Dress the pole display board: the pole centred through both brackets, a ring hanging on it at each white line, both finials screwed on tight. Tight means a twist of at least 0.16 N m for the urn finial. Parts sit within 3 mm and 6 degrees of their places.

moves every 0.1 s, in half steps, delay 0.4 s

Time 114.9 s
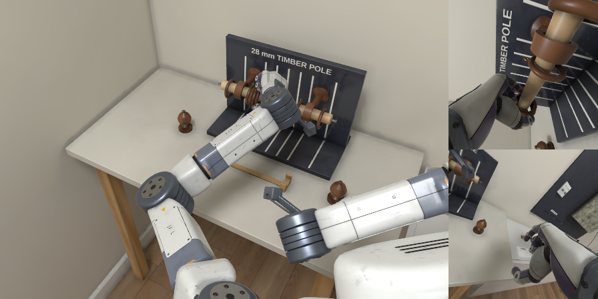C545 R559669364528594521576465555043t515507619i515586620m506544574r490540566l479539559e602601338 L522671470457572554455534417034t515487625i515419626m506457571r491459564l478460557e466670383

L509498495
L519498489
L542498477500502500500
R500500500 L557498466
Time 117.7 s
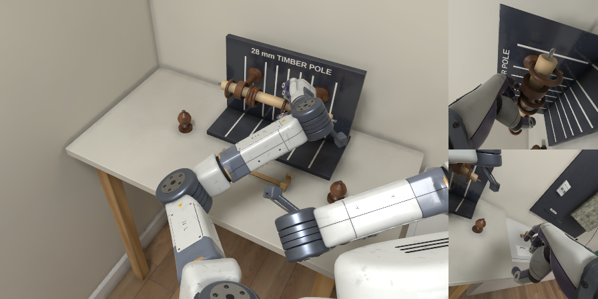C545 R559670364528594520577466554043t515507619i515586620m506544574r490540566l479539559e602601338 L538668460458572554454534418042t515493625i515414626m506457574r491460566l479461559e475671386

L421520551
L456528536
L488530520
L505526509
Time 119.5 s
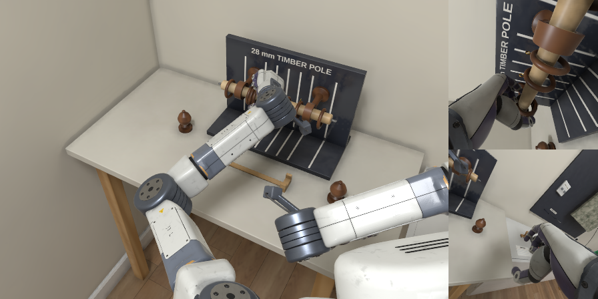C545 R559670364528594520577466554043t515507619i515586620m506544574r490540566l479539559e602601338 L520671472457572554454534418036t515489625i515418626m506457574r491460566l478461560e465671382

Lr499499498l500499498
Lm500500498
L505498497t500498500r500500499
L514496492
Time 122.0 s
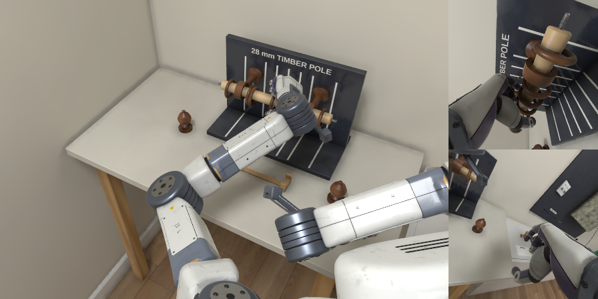C545 R559670364528594520577466554043t515507619i515586620m506544574r490540566l479539559e602601338 L531671465458572554454534418042t515492625i515414626m506457573r490460565l478460558e471672384

L454466512
L426486536
L427514545
L459532534
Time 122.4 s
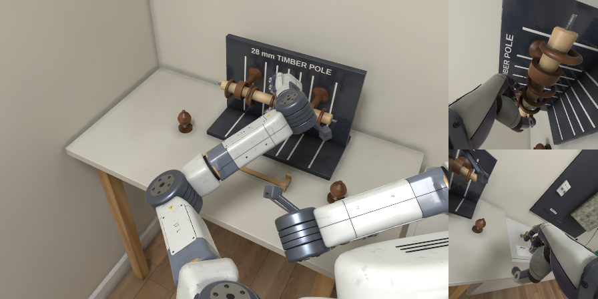C545 R559670364527594520577466554043t515507619i515586620m506544574r490540566l479539559e602601338 L529666464458572554454534418042t515492625i515414626m506457574r490460566l479461560e469670384

L492536518
L507526508
L506516503
hold
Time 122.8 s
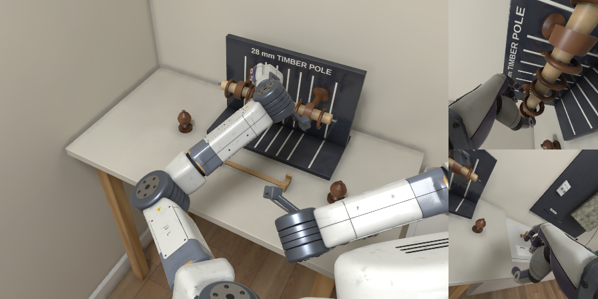C545 R559670364528594520577466554043t515507619i515586620m506544574r490540566l479539559e602601338 L518666471458573554454534418042t515492625i515414626m506457574r490460566l479461560e464669382

hold
hold
hold
hold
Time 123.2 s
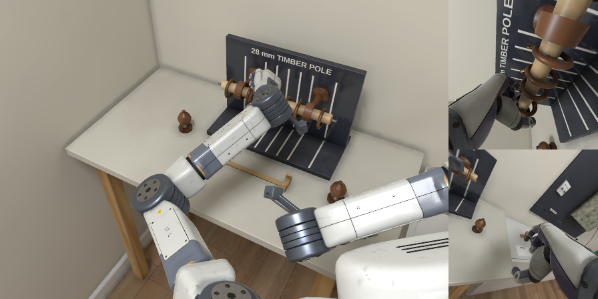C545 R559670364527594520577466554043t515507619i515586620m506544574r490540566l479539559e602601338 L518671472458572554454534418042t515492625i515414626m506457574r490460566l479461560e463671381

hold
L498498501t500497500i500503500
L497498502500502500500
hold
Lt500497500i500503500
Li500503500
Lt500497500i500504500
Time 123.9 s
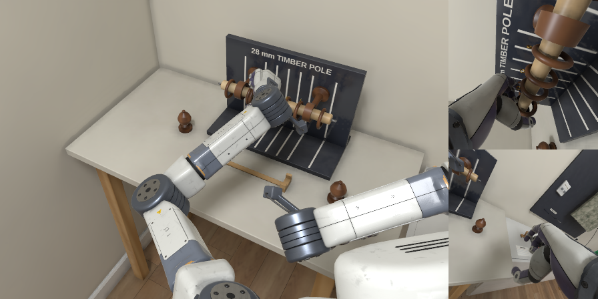C545 R559670364528594520577466554043t515507619i515586620m506544574r490540566l479539559e602601338 L518671473458572555453534418039t515490625i516416626m506457574r490460566l479461560e463671381

Lt500501500i499500500
Lt500499500i499501500m500500499r500500499l500500499
Li500502499m500500498
Lr500500498l500499498
Lt500498500m500500498
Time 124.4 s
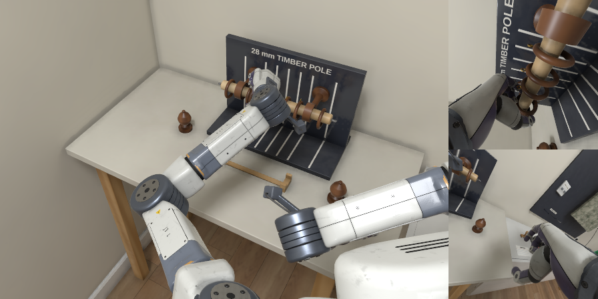C545 R559670364528594520577466554043t515507619i515586620m506544574r490540566l479539559e602601338 L518671473458572555453534419036t515488625i515419626m506457574r490460566l479461560e463671381

hold
L507498496
L519496489e508494507
L529496486500498500500
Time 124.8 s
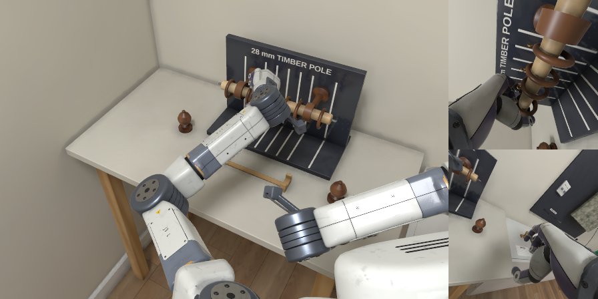C545 R559670364528594520577466554043t515507619i515586620m506544574r490540566l479539559e602601338 L518671473458572555453534419036t515489625i515419625m506457572r490460564l479461558e463671381

L530500484
L523504487
hold
hold
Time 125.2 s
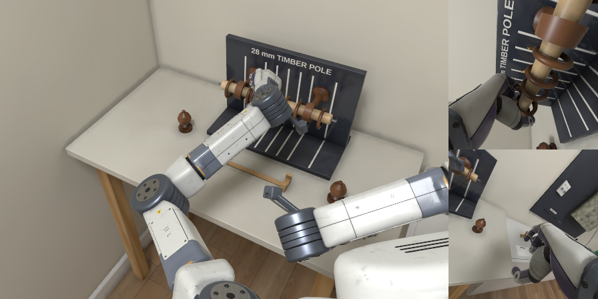C545 R559670364528594520577466554043t515507619i515586620m506544574r490540566l479539559e602601338 L519670472458572555453534419036t515489625i515419625m506457571r490460564l479460557e464671382

Lt501497499
hold
Lt501498500
Lt500500501i500501500
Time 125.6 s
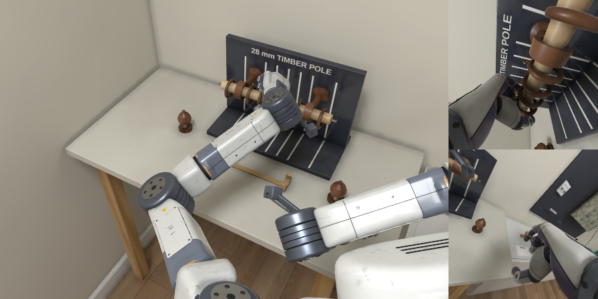C545 R559670364528594520577466554043t515507619i515586620m506544574r490540566l479539559e602601338 L524671469457572554454534418036t515489625i515419625m506457571r490460564l479460557e466671383

Lt499502501i500499500
Lt499504500i500497500
Li500496500
Lt500502500i500496500m500500501r500500501l500500501
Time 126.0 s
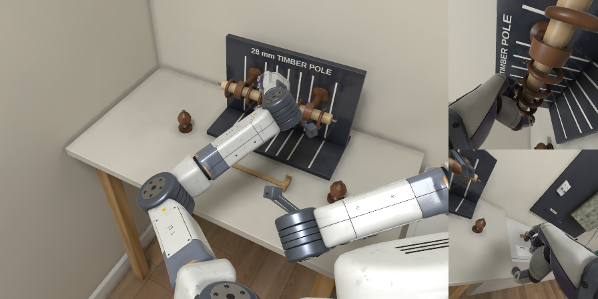C545 R559670364528594520577466554043t515507619i515586620m506544574r490540566l479539559e602601338 L524671469458572554454534418035t516488624i515419625m506457571r490460564l479460557e466671383

Lm500500502
Lr500500502
L500498500m500500502l500501501
L499492498
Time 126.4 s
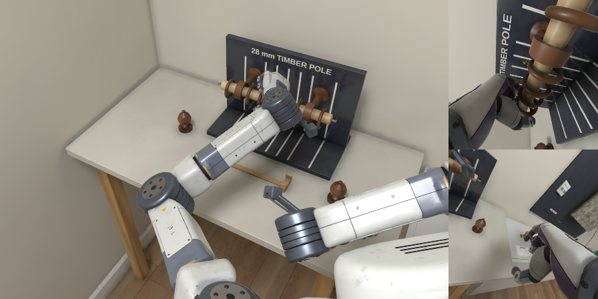C545 R559670364528594520577466554043t515507619i515586620m506544574r490540566l479539559e602601338 L524671469458572554454534418041t515492625i515416625m506457571r490460564l479460558e466671383

L497482495
L488466491497502495500
L474454489494506490500
L451456498485510474500
L430470507479516462500
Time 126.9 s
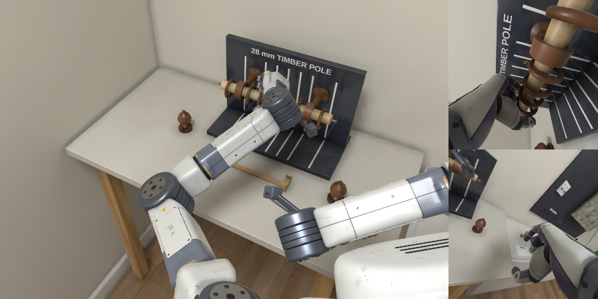C545 R559670364528594520577466554043t515507619i515586620m506544574r490540566l479539559e602601338 L524670469458572554454534418042t515492625i515414625m506457574r490460566l478461559e466670383

L418476513474520453500
L419478515473520451500
L424476515474520453500
L433482512477518458500
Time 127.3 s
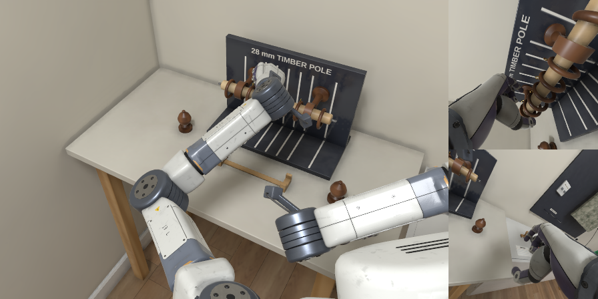C545 R559670364527594520577466554043t515507619i515586620m506544574r490540566l479539559e602601338 L519663468465578552453534418042t515492625i515414625m506457574r490460566l478461559e462668382

L450486509482514467500
L467492507487508477500
L486496503494504490500
hold
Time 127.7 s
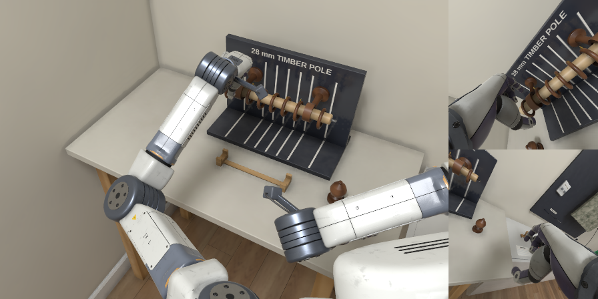C545 R559670364527594520577466554043t515507619i515586620m506544574r490540566l479539559e602601338 L505659470499592539453534418042t515492625i515414625m506457574r490460566l478461559e451664376

hold
L500500500
hold
Lt500501500i500499501m500500501
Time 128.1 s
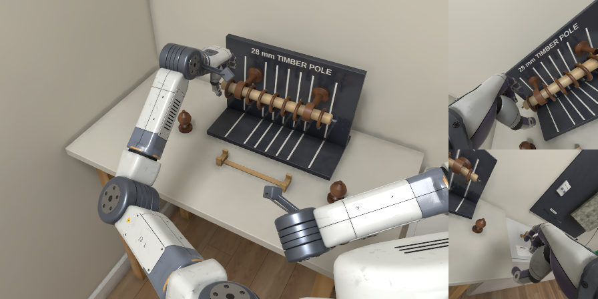C545 R559670364528594520577466554043t515507619i515586620m506544574r490540566l479539559e602601338 L498657471518594529453534418042t515492625i515414625m506457574r490460566l478461559e449663375

Lt500505500i502494501m499499511
Lt500512500i505490501m498486534
Lt500516499i506485499m499463546
Lt500514498i506489499m501443537
Li504491498m502456516
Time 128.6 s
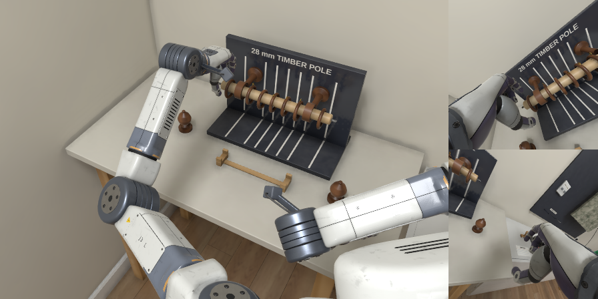C545 R559670364528594520577466554043t515507619i515586620m506544574r490540566l479539559e602601338 L498657471517594529454534418043t515493625i515413626m506457575r490460566l478461559e449663375

Lm501474502
Lm500489499
hold
Rt500499500i500501501m500500501 Lm500497500
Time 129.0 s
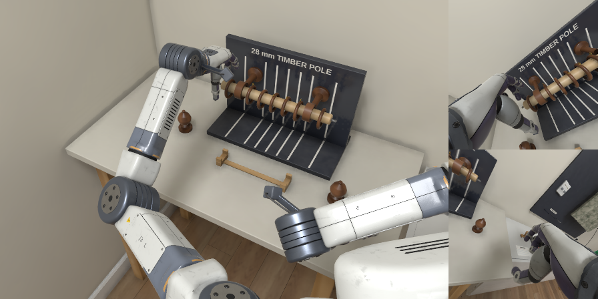C545 R559670364528594520577466554043t515507619i515586620m506544574r490540566l479539559e602601338 L498657471517594529454534418090t515510624i522397625m505412626r490460566l478461559e449663375

Rt500495503i502505504m499501512
Rt500489504i505511505m498514535
Rt500485503i505513503m499537546
Rt501487501i506510501m501557536
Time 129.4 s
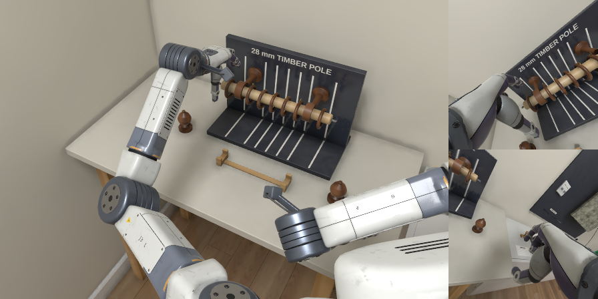C545 R559670364528594520577466554043t515507619i515586620m506544574r490540566l479539559e602601338 L498657471517594529454534418096t515512623i523394624m506395625r490460566l478461559e449663375

Rm502548516
Rt500496499i503504499m501527502
Rm500510499
Rt499499500
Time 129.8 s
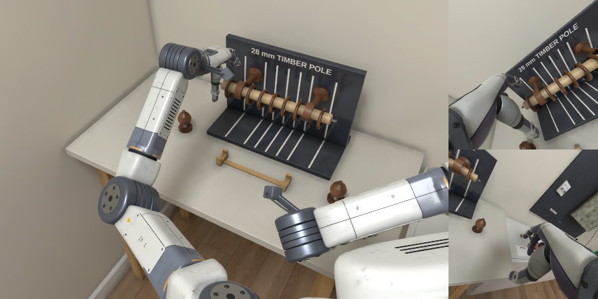C545 R559670364528594520577466554075t515493623i520600625m505567618r490540566l479539559e602601338 L498657471517594529453534418096t515512623i523394624m506394625r490460566l478461559e449663375

hold
R501502506497494499500t499518501i500483501m500488500 L495504503500496496500t500489501i500515501m500512500
R503504519496486500500t500517501 L487510505500490488500
R508510539492472502500t500514501i500485501m500488500 L472522511500478475500t500486501i500513500m500512500
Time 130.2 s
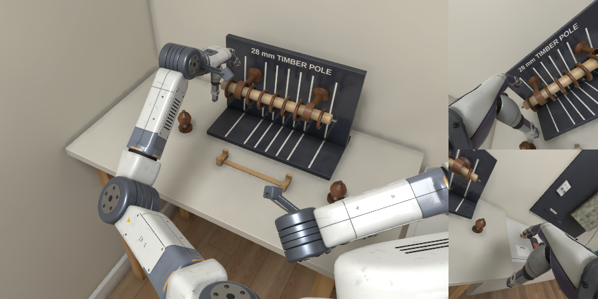C545 R559670364528594520577466554096t516488623i523605624m506605625r490540566l479539559e602601338 L498657471517594529454534418096t515512623i523394624m506394625r490460566l478461559e449663375

R514516563489456504500t500506500i500494500m500488500e571522509 L457532517499464462500t500488500i500510500m500512500e463522461
R520520581485444506500i500499500m500494500e605554520 L446544523500454450500t500490500i500506500m500511500
R522522593482436505500t500512500i500495500r500500499l500500499e619570516 L443548525499448445500t500495500i500505500m500505500
R523526599481432506500t500504500i500497500m500496500r500500501l501500500e617562501 L441552526500446443500t500497500m500501500l501500500
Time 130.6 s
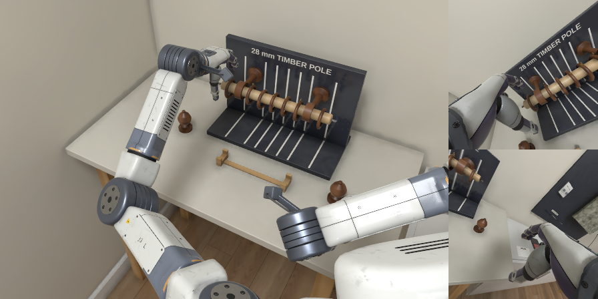C545 R560670366526594520573467560074t515503624i523590625m506595625r490540566l479539559e605602338 L497658472521593530459536416080t515502624i523408625m506405625r490460566l478461559e447665373

R525526603482430505500t501512499i500492500m500492499r500500499l500500499e607548486 L438552525500446443500t501487499i500507500m500505499r500500498l501500499
R524524601483428507500t500498500i500499500m500497500r500500501l500500501e593546483 L437552523500446443500t500496500i500502500m500503500r500501500l501500500
R521524600482428508500i500501500e575548486 L440550524500446443500t500502500i500499500m500501500r500500501
R522530602482430508500 L443556525499444441500r500500501l500500501
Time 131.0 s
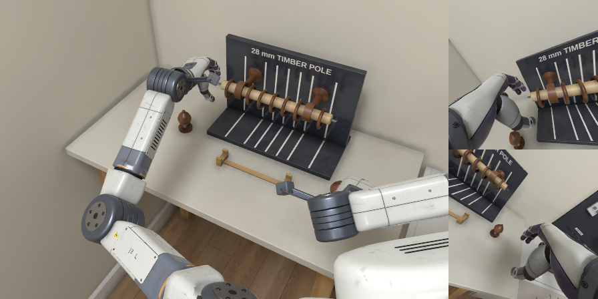C545 R562674379517597518551476583063t515509624i524586625m506587625r490540565l479539559e621610341 L488665476538585537494542410061t515491624i523415625m506415625r490460566l478461559e441669366

R522542602482432508500 L446564526500446443500
R519562588486442508500 L449582524500450447500
R512582559492460507500 L459600521499460457500
R506588531497478504500e498562513 L475608512498472471500
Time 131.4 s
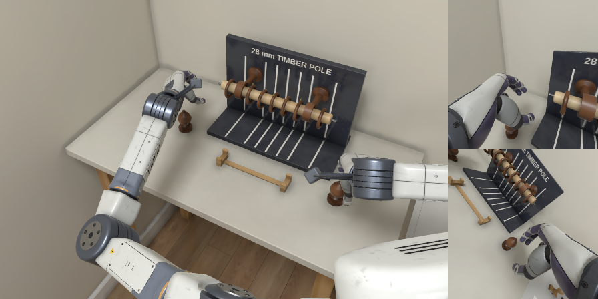C545 R567680401506600508501492600056t515512624i524582625m506583625r490540566l478539560e641622338 L475675482552564556548532419054t515487624i523418625m506418625r490460566l479461559e440681360

R501576511e498540505 L490594506499486487500
R499554503 L498568501
R499534498 L500542500
R500516500 L500520500
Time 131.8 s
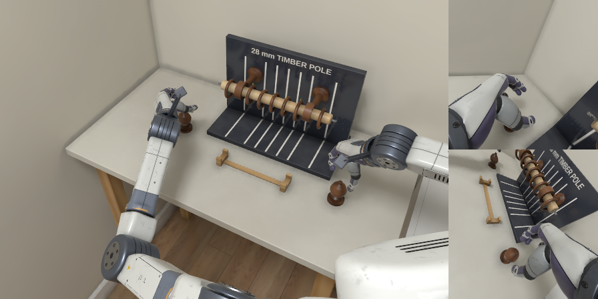C545 R570690415501600500468500595057t515511624i524583625m506584625r490540566l478539560e642633340 L466689487551549571576512436058t515490624i523417625m506417625r490460566l479461560e449694358

hold
L502502499
hold
hold
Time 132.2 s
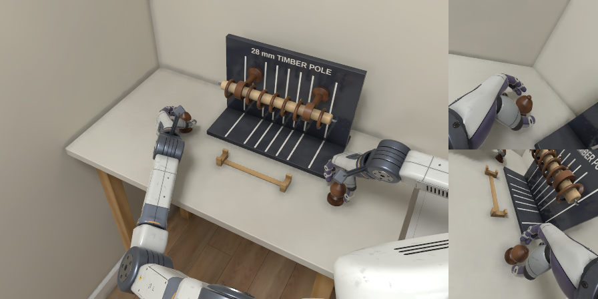C545 R570703417500600500465500594057t515511624i524583625m506584625r490540566l478539560e642640341 L465703488550546574581507441058t515490624i523417625m506417625r490460566l479461560e454701357

Rt500506500i500494500m500494500 L500498500t500493500i500506500m500506500
Rt500512500i500488500m500488500 Lt500487500i500512500m500512500
Rt500512500i500488500m500488500 Li500512500m500512500
Rt500504500i500498500m500498500 Lt500495500i500502500m500502500
Rt501516497i499494499m500494498r500500498l500500498 Lt501483496i500506498m500507497r500499498l500499498
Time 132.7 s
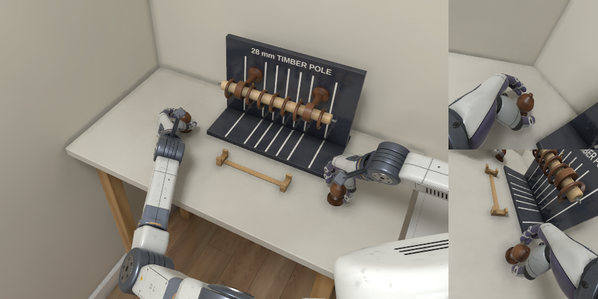C545 R570703417500600500465500594057t515511624i524583625m506584625r490540566l478539560e642640341 L465704488550546574581507441058t515490624i523417625m506417625r490460566l479461560e454701357

Rt503530490i498486496m500487495r500500497l501500497 Lt503469490i499513497m500513495r500500497l501500497
Rt504537486i498481494m500482493 Lt504464486i498519495m500518493r500500497l501500497
Rt503534488i498481495r500500497l501501497 Lt503466487r500500497l501500497
Rt503534487i498479494m499480493r500500497 Li498520495m499520493r500500497
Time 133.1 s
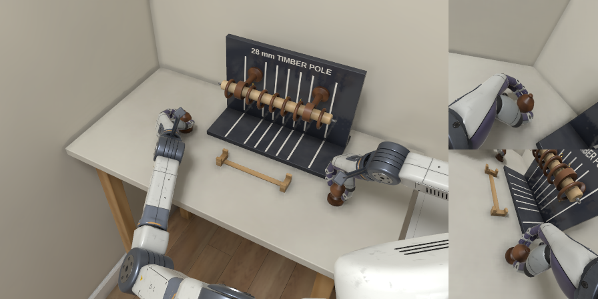C545 R570703417500600500465500594039t515520625i524574626m506574625r490540566l478539560e642640341 L465704488550546574581507441038t515480625i523427625m506426625r490460566l479461560e454701357

Rt503533488i498480495m499482494r500500497l500500498 L500498500t502469489i498518495m499519494r500500497l500500498
R500494500t503530490i498482496m500484495r500500497l500500498 L500494500t502473491i498516496m500516495r500500497l500500498
R500488500t503527492i498485497m500486496l500500498 L500488500t502477493i498512497m501512496l500499498
R500476500t502524493i499487497m500488497r500501497l500501498 L500476500t501481495i499510498m501510497r500499497l500499498
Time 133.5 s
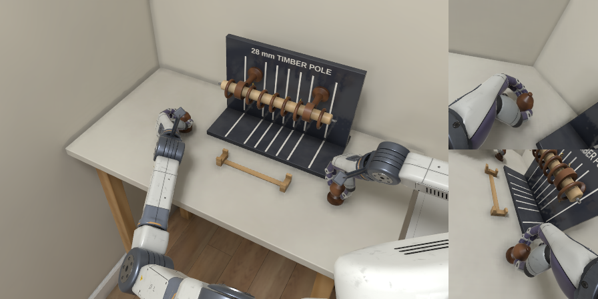C545 R570703417500600500465500594034t515524624i524573625m506573624r490540562l479540556e642640341 L465704488550546574581507441033t516475624i524427625m506427625r490460562l479461556e454701357

R500466500t502520495i499489498m500490498l500501498 L498466501t501484496i499508499m500509498l500499498
R500456500t501517496i499490498m500491498 L498456501t500486497i499507499m500508498
R500456500t501515496r499501499l500501498 L500456500t500487497r499499499l500499499
R500470500i499491498m500492497r499501499 L502470499t501485497
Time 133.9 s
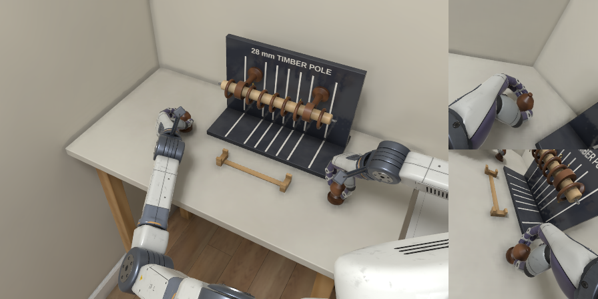C545 R570702417500600500465500594035t515523624i524573625m506573625r491540559l479540553e642639341 L465702488550546574581507441034t515477624i524428625m506428625r490460559l479460553e454701357

Lt501483496i499509498m500509497r500499499
Rt502521495i499489498m500490497r500501499 Lt501481495m500510497r500498499
Rt503527492i498487497m500488496r500502499 L498500501
Rt503529491i498485497m500487496 Lt501480495i499510498m500510497
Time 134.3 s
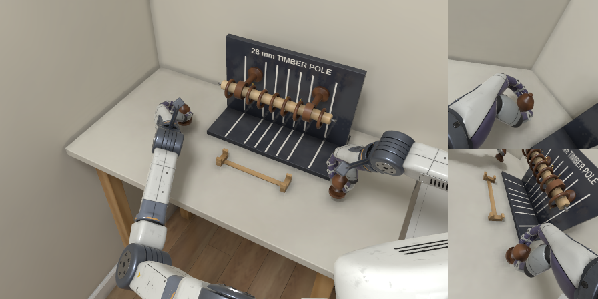C545 R570694417500600500465500594035t515522624i524572625m506573625r490541557l478541551e642636340 L465694488550546574581507441035t515478624i524428625m506427625r490459557l478459551e453698358

R500496500500502504500m499486496 L499496498498500497500m500511497
R502492499500506512500 L502492499494500490500t502479495
R506486499497512524500t503527492 L502484499490500478500
R509478500496520539500t503524493i498487496m500488496e538518481 L502478499482500464500t502480495
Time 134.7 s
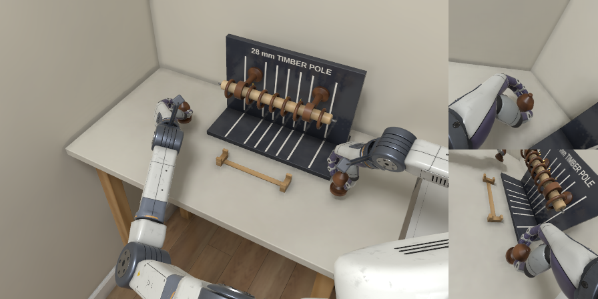C545 R570693417500600500465500594035t515522624i524572625m506572625r490542556l478542551e642636340 L465694488550546574581507441034t515477624i524428625m506428625r490457556l478458551e453698358

R512472500496526550500t502522494i498488497m500490497e549522473 L502470499477500454500
R513470502497530557500t502520495i499489497m500491497 L503468498474502448500
R515472503497530557500t502519496i499490498m500491498 L505468497472502445500t502481495i498509498m499510497
R516474505497530557500 L508470498470502446500t502482495
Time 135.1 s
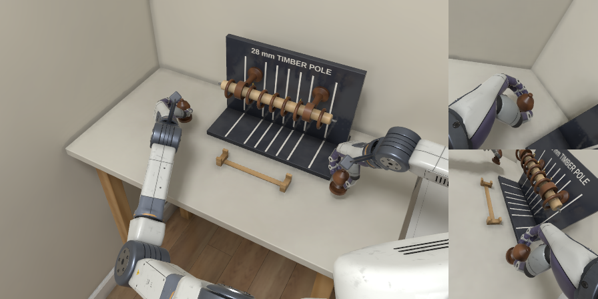C545 R570691417489599500471497596034t515522624i524572625m505572625r490543556l478542550e647638338 L465692488554544572581496441034t515477624i524429625m506428625r490457556l478458551e452696360

R515474506496532559500 L508468498470502446500
R516478507496532559500 L510470497473502447500
R517478509497530557500t501518495m500492497 L510470497472502445500t501479495i499510498
R517480509497530557500e523556471 L512472498472502445500t501478494m500511496
